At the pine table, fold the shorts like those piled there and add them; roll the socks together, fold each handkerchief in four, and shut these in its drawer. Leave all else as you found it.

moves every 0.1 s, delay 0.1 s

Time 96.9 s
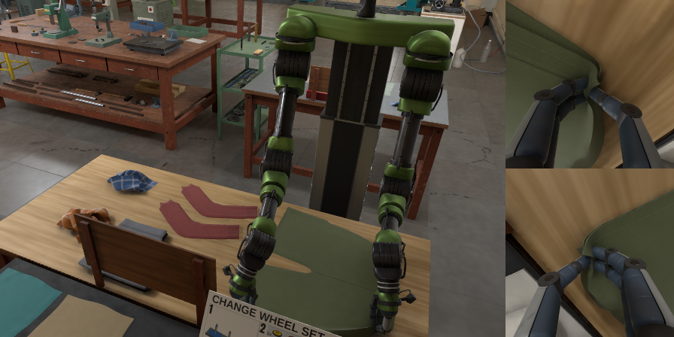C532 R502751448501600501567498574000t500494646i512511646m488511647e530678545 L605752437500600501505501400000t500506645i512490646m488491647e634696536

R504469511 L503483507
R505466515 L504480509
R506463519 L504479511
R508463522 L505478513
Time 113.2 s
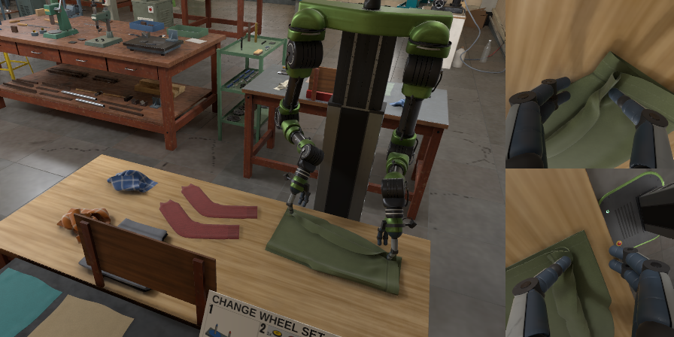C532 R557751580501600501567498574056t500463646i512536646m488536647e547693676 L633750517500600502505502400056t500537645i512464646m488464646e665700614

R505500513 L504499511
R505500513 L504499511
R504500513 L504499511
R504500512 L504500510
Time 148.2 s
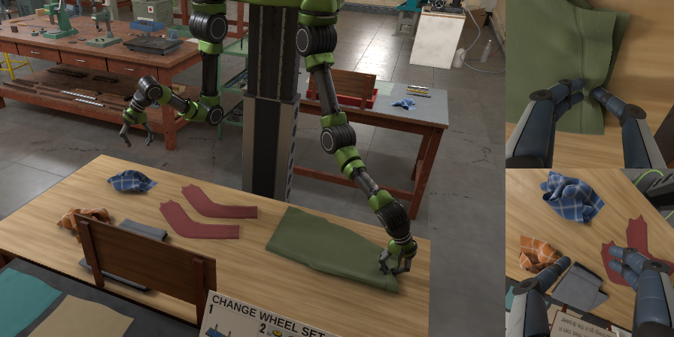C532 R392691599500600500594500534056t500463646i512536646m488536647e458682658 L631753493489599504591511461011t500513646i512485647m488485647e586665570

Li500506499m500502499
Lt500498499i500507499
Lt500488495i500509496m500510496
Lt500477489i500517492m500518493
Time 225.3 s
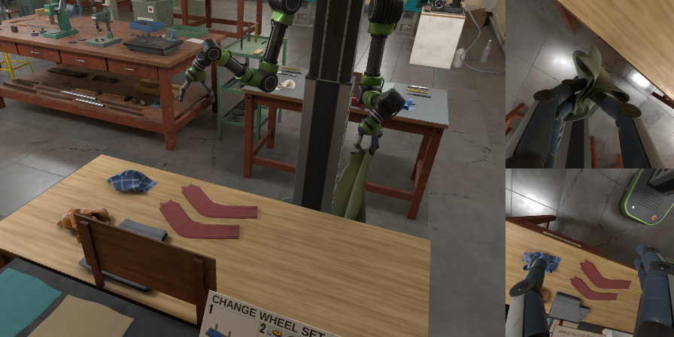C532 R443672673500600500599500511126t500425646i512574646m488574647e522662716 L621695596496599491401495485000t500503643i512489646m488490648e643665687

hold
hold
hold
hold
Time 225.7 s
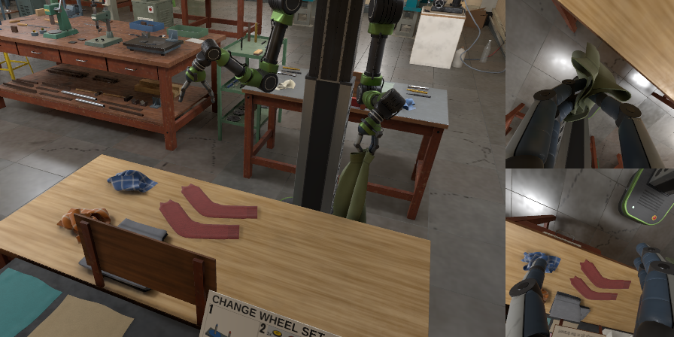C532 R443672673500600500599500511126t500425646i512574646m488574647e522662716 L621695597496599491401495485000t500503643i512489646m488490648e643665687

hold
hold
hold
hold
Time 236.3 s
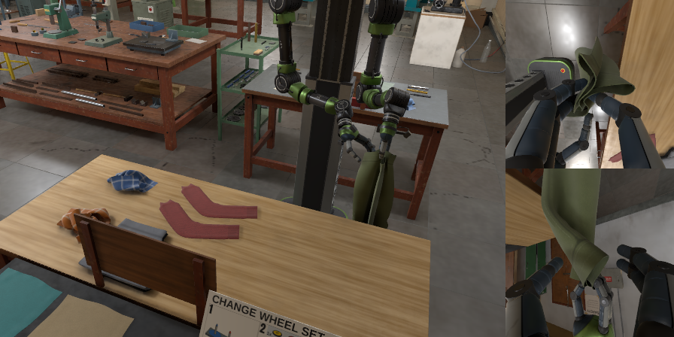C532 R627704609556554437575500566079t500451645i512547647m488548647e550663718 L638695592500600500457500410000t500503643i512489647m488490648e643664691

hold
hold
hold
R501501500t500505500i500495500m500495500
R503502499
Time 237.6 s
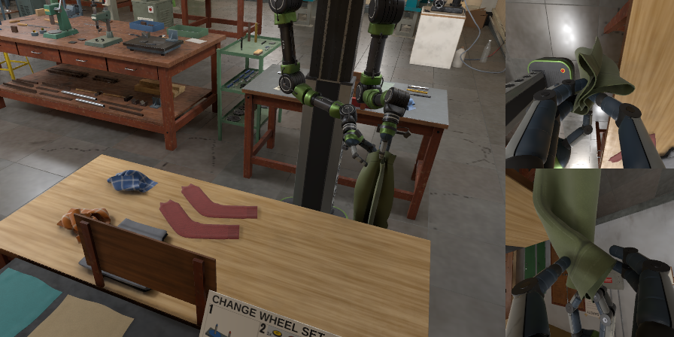C532 R632707605556554437575500566054t500464645i512535647m488535647e555662713 L638695592500600500457500410000t500503643i512489647m488490648e643664691

Rt500505500i500495500m500495500
Rt500505500i500495500m500495500
Rt500505500i500495500m500495500
Rt500505500i500495500m500495500
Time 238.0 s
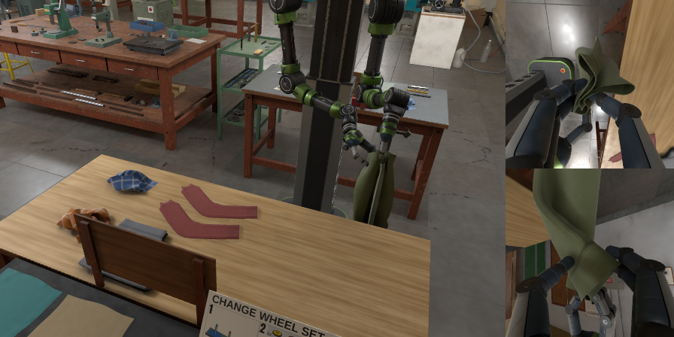C532 R632707604556554437575500566043t500470646i512529647m488530647e555662713 L638695592500600500457500410000t500503643i512489647m488490648e643664691

Rt500505500i500495500m500495500
Rt500505500i500495500m500495500
Rt500505500i500495500m500495500
Rt500505500i500495500m500495500
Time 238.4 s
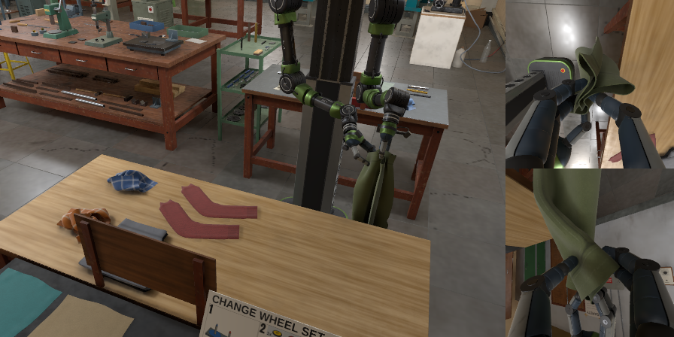C532 R632707604556554437575500566031t500476646i512524647m488524647e555662713 L638695592500600500457500410000t500503643i512489647m488490648e643664691

Rt500505500i500495500m500495500
Rt500505500i500495500m500495500
Rt500505500i500495500m500495500
Rt500505500i500495500m500495500
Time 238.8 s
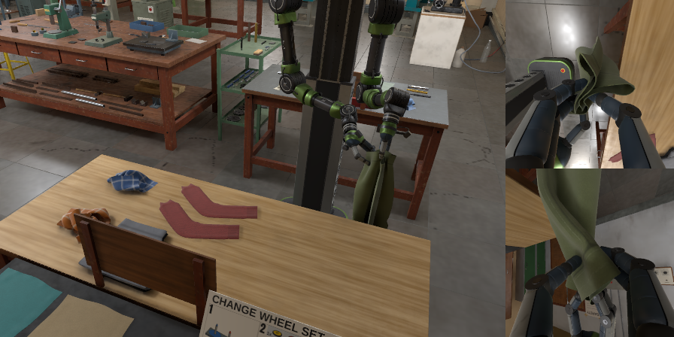C532 R632707604556554437575500566020t500481646i512518647m488518647e555662713 L638695592500600500457500410000t500503643i512489646m488490648e643664691

Rt500505500i500495500m500495500
Rt500506500i500495500m500495500
Rt500506500i500495500m500494500
Rt500506500i500495500m500494500
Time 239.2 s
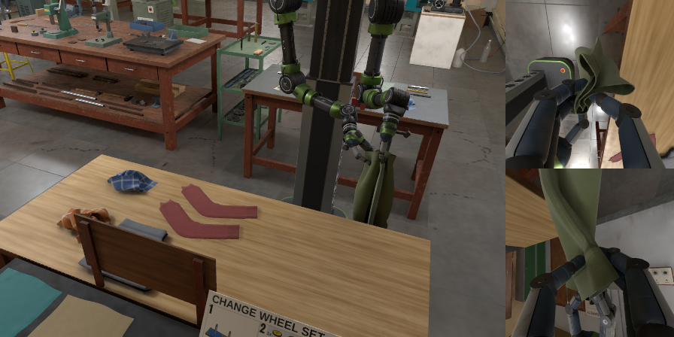C532 R632707604556554437575500566009t500487646i512513647m488513647e555662713 L638695592500600500457500410000t500503643i512489646m488490648e643664691

Rt500506500i500494500m500494500
Rt500506500i500494500m500494500
Rt500507499i500494499m500494499
Rt500503498i500493499m500492499
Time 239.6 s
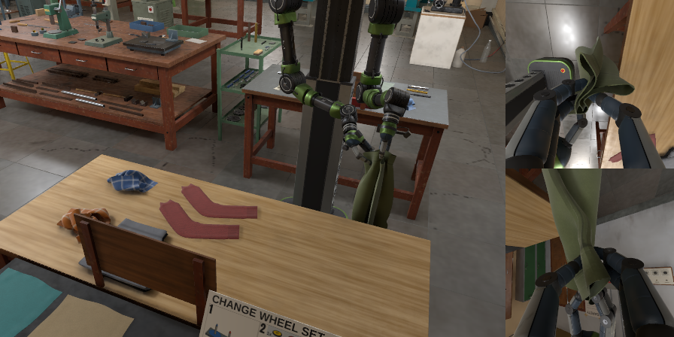C532 R632707604556554437575500566003t500490647i512510648m488509648e555662713 L638695592500600500457500410000t500503643i512489646m488490648e643664691

Rt500503498i500492499m500492499
Rm500497499
Rt500507498i500496498m500496498
Rt500519492i500488494m500487494
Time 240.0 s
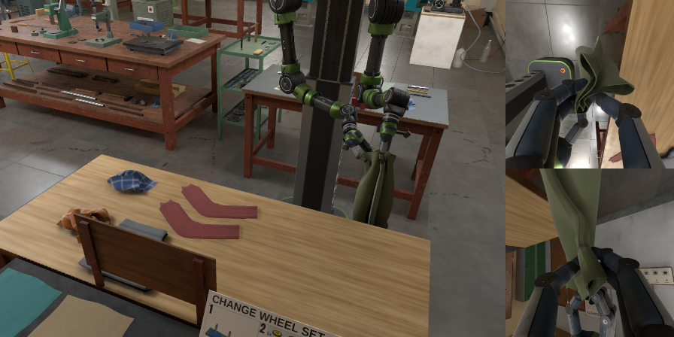C532 R632707604556554437575500566002t500487647i512506648m488507648e555662713 L638695592500600500457500410000t500503643i512489647m488490648e643664691

Rt500528485i500481489m500478489
Rt500533479i500475485m500473485
Ri500476486
Rt500531481
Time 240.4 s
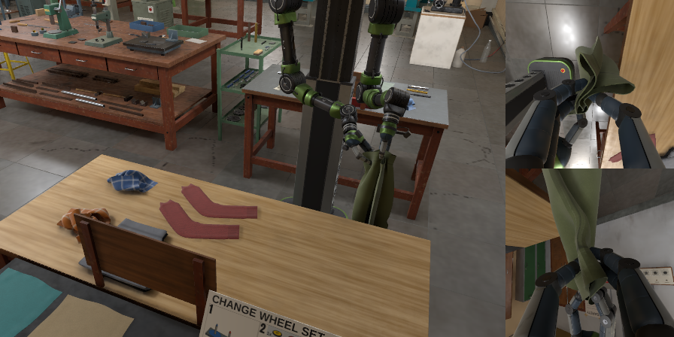C532 R632707604556554437575500566000t500491646i512506647m488507648e555662713 L638695592500600500457500410000t500503643i512489647m488490648e643664691

hold
hold
hold
hold
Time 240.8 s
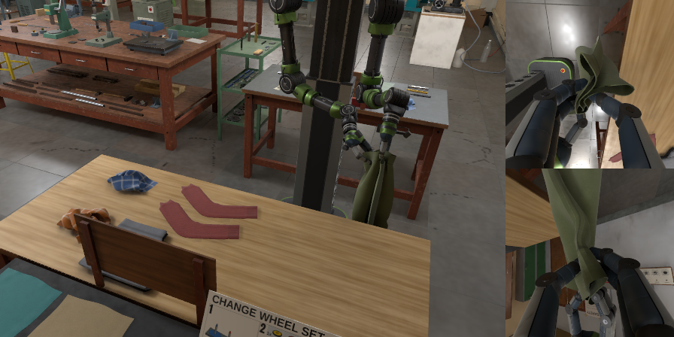C532 R632707604556554437575500566000t500491646i512506647m488507648e555662713 L638695592500600500457500410000t500503643i512489647m488490648e643664691

hold
hold
hold
hold
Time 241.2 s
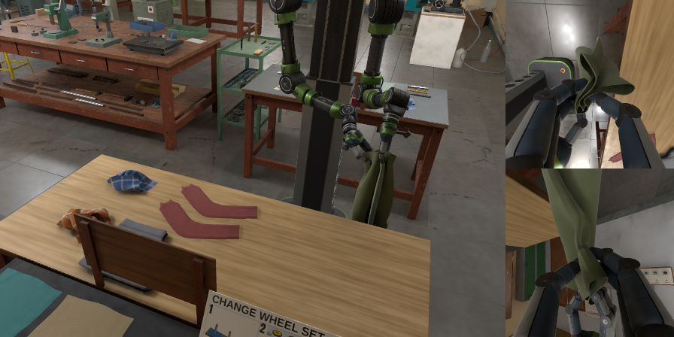C532 R632707604556554437575500566000t500491646i512506647m488507648e555662713 L638695592500600500457500410000t500503643i512489647m488490648e643664691

hold
hold
hold
hold
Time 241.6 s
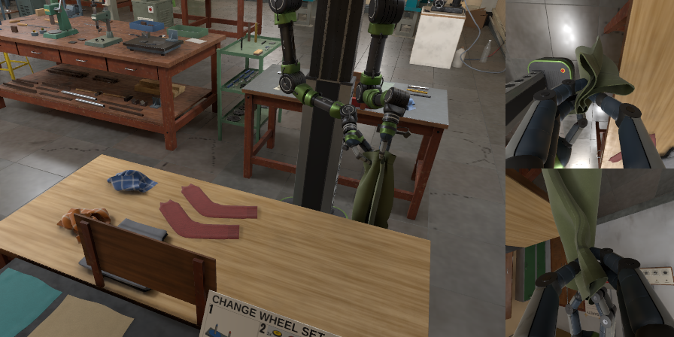C532 R632707604556554437575500566000t500491646i512506647m488507648e555662713 L638695592500600500457500410000t500503643i512489647m488490648e643664691

hold
hold
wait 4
R498499501500499501500
R496498501500498501500
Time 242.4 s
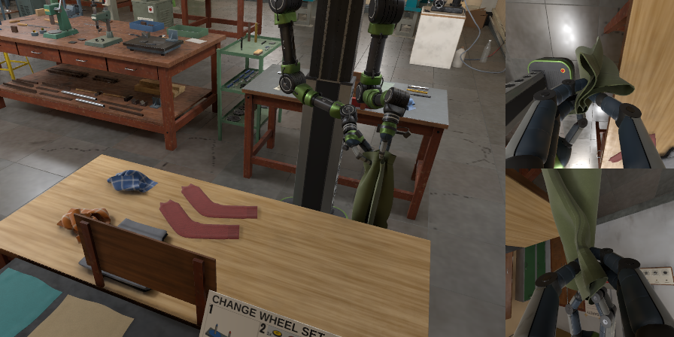C532 R632707604556554437575500566000t500491646i512506647m488507648e555662713 L638695592500600500457500410000t500503643i512489647m488490648e643664691

R494498500501496502500
R492497500502495503500
R490496499504493504500
R489495498504492504500
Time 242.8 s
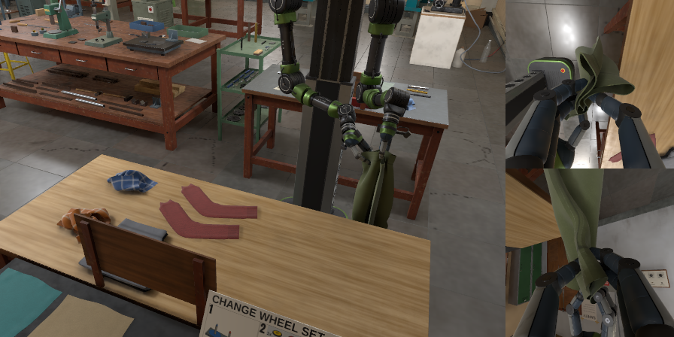C532 R630707604557558442571500571000t500491646i512506647m488507648e553662713 L638695592500600500457500410000t500503643i512489647m488490648e643664691

R489495498504492504500
R489494498504492504500
R489494499504492505500
R488493498504491505500
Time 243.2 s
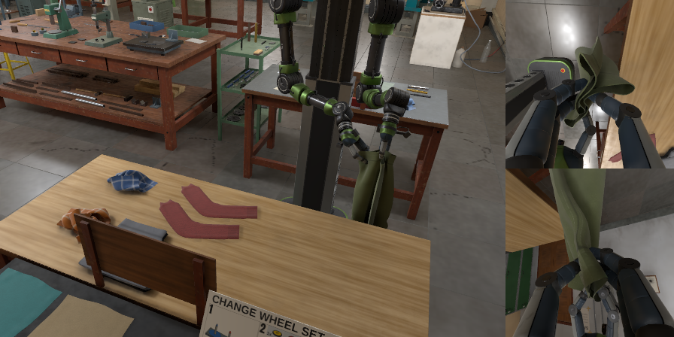C532 R626705603560564451564500577000t500491646i512506647m488507648e552663713 L638695592500600500457500410000t500503643i512489647m488490648e643664691

R489493499504491505500
R489492498503491505500
R490492499503492505500
R490492499503492505500
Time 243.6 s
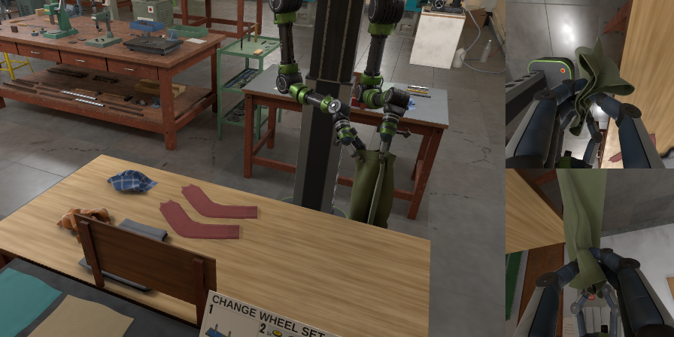C532 R622703602560569460555500584000t500491646i512506647m488507648e551663712 L638695592500600500457500410000t500503643i512489647m488490648e643664691

R490492499503491505500
R490491499503491504500
R491491499503492504500
R492492500503493504500
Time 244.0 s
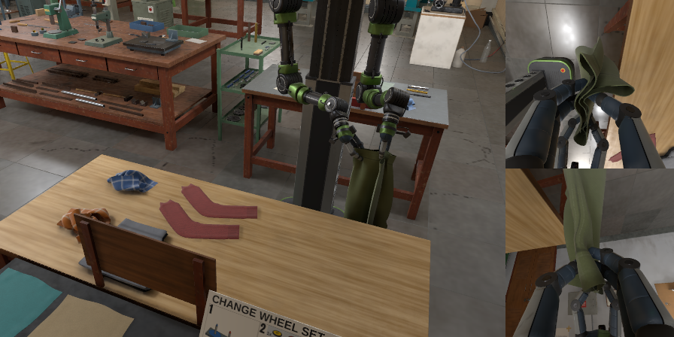C532 R620700602560574469546499589000t500491646i512506647m488507648e551662709 L638695593500600500457500410000t500503643i512489647m488490648e643664691

R493494501502494503500m500474485
R494496501501496502500
hold
R496499502
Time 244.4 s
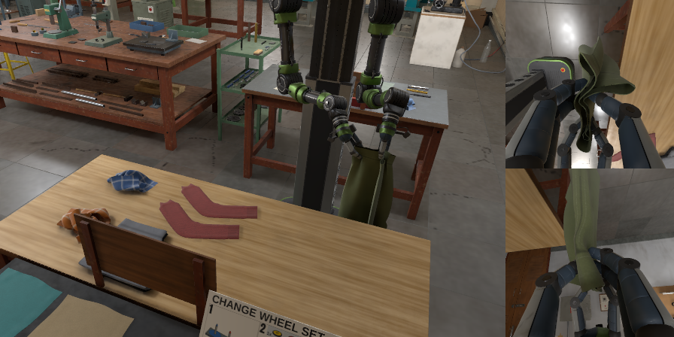C532 R619699601560576474541499591000t500491646i512506647m488507648e551662708 L638695593500600500457500410000t500503643i512489647m488490648e643664691

hold
hold
hold
hold
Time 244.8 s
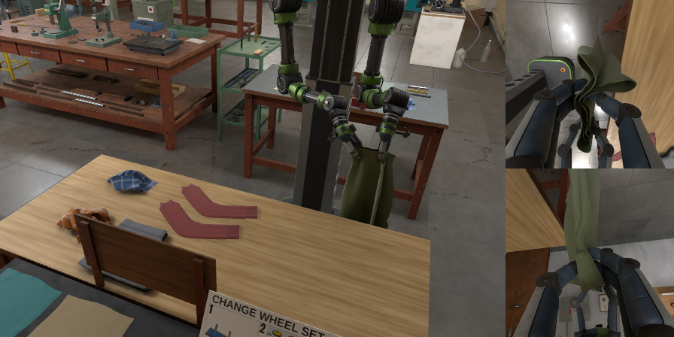C532 R619699601560576474541499591000t500491646i512506647m488507648e551662708 L638695593499600500457500410000t500503643i512489647m488490648e643664691

hold
hold
hold
hold
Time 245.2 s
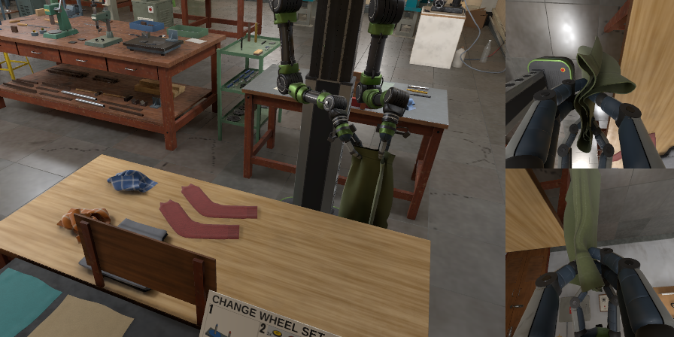C532 R619699601560576474541499591000t500491646i512506647m488507648e551662708 L638695593499600500457500410000t500503643i512489647m488490648e643664691

hold
hold
hold
hold
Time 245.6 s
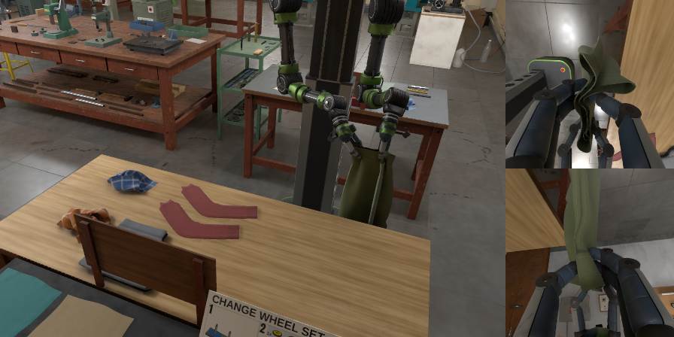C532 R619699601560576474541499591000t500491646i512506647m488507648e551662708 L638695593499600500457500410000t500503643i512489647m488490648e643664691

hold
hold
hold
hold
hold
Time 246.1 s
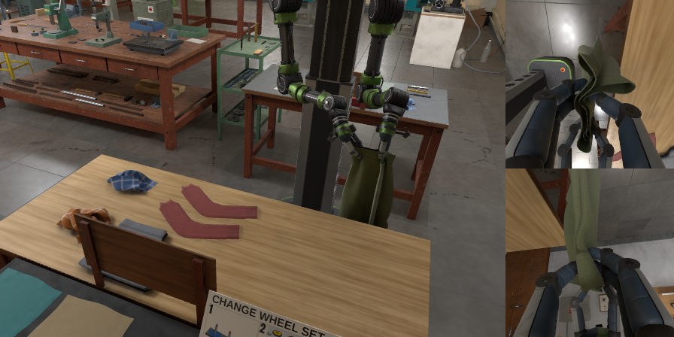C532 R619699601560576474541499591000t500491646i512506647m488507648e551662708 L638695593499600500457500410000t500503643i512489646m488490648e643664691

hold
hold
hold
hold
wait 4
